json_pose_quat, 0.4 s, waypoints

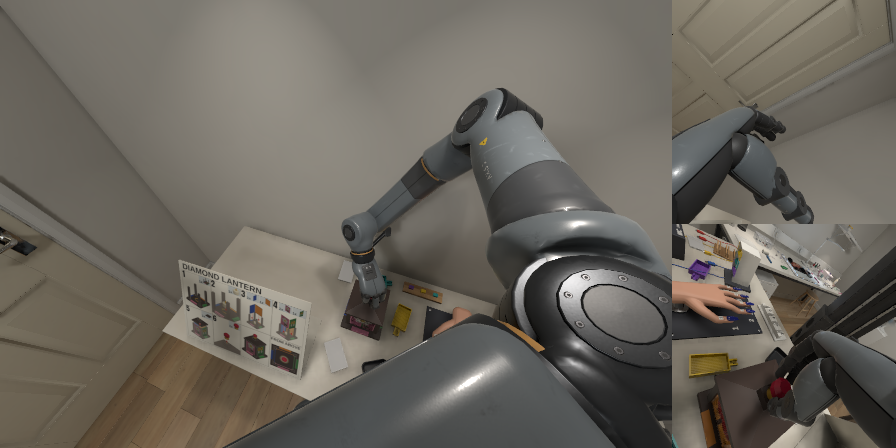R 332 -238 995, 0 0 -100, -99 10 0, 26, tips 17 22 123, 25 65 125, 6 66 125, -13 40 66. L 370 432 1447, 84 -54 5, -53 -81 25, 96, tips 17 13 122, 29 -106 123, 6 -107 125, -18 -107 121. Base. Head -23 51. Camera 120 -30 1665, 58 -25 -78, -40 -92 0
{"right": {"position": [0.332, -0.238, 0.995], "rotation": [0.001, -0.670, 0.742, -0.002], "gripper": 0.026, "thumb": [0.017, 0.022, 0.123], "index": [0.025, 0.065, 0.125], "middle": [0.006, 0.066, 0.125], "ring": [-0.013, 0.040, 0.066]}, "left": {"position": [0.370, 0.432, 1.447], "rotation": [0.289, 0.682, -0.106, 0.663], "gripper": 0.096, "thumb": [0.017, 0.013, 0.122], "index": [0.029, -0.106, 0.123], "middle": [0.006, -0.107, 0.125], "ring": [-0.018, -0.107, 0.121]}, "base": [0.000, 0.000, 0.000], "head": [-0.410, 0.889]}

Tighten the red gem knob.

{"right": {"position": [0.332, -0.237, 0.993], "rotation": [0.001, -0.636, 0.772, -0.002], "gripper": 0.008, "thumb": [0.018, 0.037, 0.120], "index": [0.025, 0.059, 0.123], "middle": [0.006, 0.058, 0.122], "ring": [-0.013, 0.040, 0.062]}, "base": [0.000, 0.000, 0.001]}
